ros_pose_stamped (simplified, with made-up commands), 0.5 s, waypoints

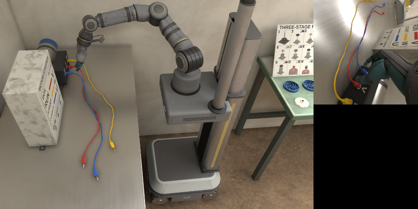R 575 -109 90, 37 -32 -88, 20 95 -26, 27, tips 13 12 105, 13 66 105, 6 36 62. Base. Camera 357 981 943, -11 -68 -73, -99 12 4
pose: {position: {x: 0.5752, y: -0.1085, z: 0.0899}, orientation: {x: 0.073, y: 0.966, z: -0.148, w: 0.201}}
gripper: {position: 0.0265}
thumb: {thumb_x: 0.0131, thumb_y: 0.0122, thumb_z: 0.1046}
index: {index_x: 0.0129, index_y: 0.0663, index_z: 0.1054}
middle: {middle_x: 0.0056, middle_y: 0.0363, middle_z: 0.0616}
base: {forward: 0.0000, left: 0.0000, turn_left: 0.000}

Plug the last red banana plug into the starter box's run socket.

pose: {position: {x: 0.5660, y: 0.0590, z: 0.0909}, orientation: {x: 0.311, y: 0.950, z: -0.004, w: 0.036}}
gripper: {position: 0.0267}
thumb: {thumb_x: 0.0132, thumb_y: 0.0118, thumb_z: 0.1046}
index: {index_x: 0.0130, index_y: 0.0659, index_z: 0.1055}
middle: {middle_x: 0.0056, middle_y: 0.0364, middle_z: 0.0620}
